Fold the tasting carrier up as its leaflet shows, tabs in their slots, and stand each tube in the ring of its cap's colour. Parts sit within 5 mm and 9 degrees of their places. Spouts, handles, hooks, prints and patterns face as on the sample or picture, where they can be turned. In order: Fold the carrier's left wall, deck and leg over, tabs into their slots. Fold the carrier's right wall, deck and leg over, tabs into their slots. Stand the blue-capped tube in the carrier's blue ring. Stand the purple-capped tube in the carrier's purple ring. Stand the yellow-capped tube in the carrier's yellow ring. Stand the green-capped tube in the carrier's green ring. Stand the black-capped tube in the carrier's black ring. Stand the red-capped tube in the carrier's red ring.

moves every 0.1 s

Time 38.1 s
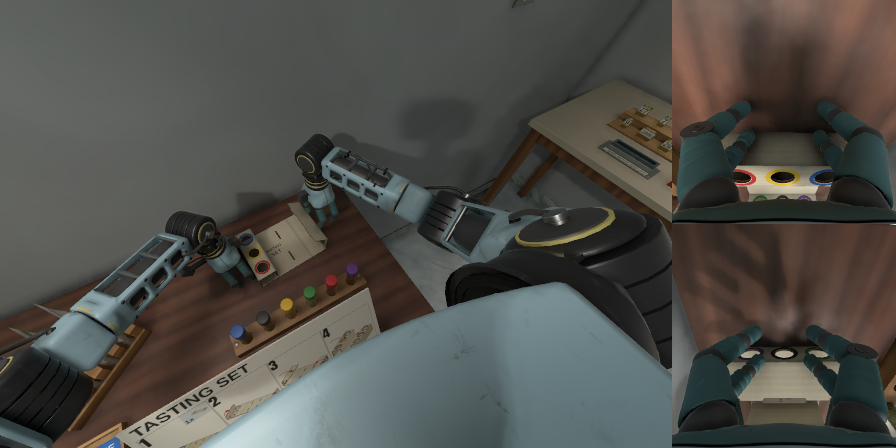C558 R486664358500600500557500418045t519470631i519531631m481531631r481469631e549605313 L435674322511599508443500582068t519542631i519457631m481458631r481542632e413595246

R498495497
R513491508r500499500 Lr500500499
R525492516
R533501522
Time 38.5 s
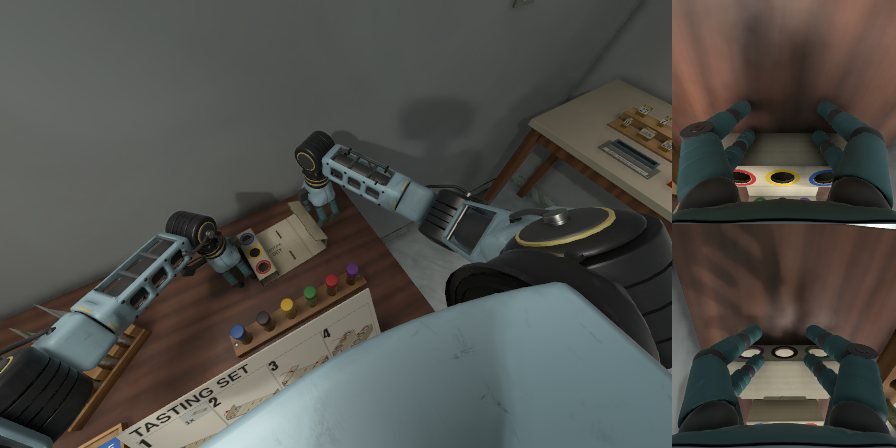C558 R489662359500600500557500418045t519470631i519531631m481531632r481469631e551604313 L435674322511599508443500582068t519542631i519457631m481458631r481542631e413595246

R532513521r500501500
R521526513m500499500 L500500499
R504529501
R487520489501500498500
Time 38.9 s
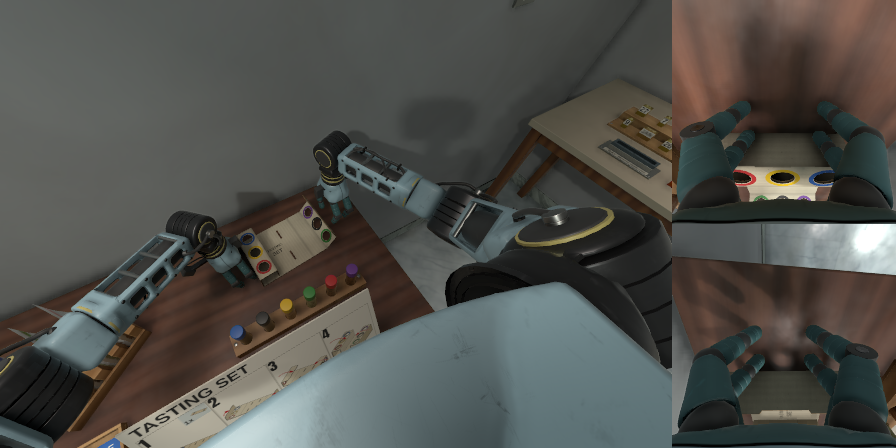C558 R496667365500600499557500418045t519470631i519531631m481531632r481469631e553604313 L435674322511599508443500582068t519542631i519457631m481458631r481542631e413595246

R477511483502500498500
R475509482502500497500
R477512482502500498500m500500499
R479515483
